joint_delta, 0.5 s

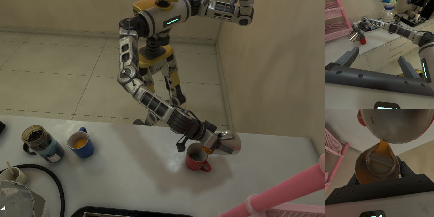R joints 80 38 -62 43 -73 63 91, 694 -280 136, 55 57 -61, -83 28 -48, 79. L joints 81 36 -17 123 -73 87 2, 312 68 396, 23 -87 -43, -96 -14 -22, 110. Torso joints 404. Camera 777 -654 749, -44 41 -80, 65 76 2

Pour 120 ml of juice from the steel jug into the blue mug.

R444530571526582468451490 L500501501501500500500500
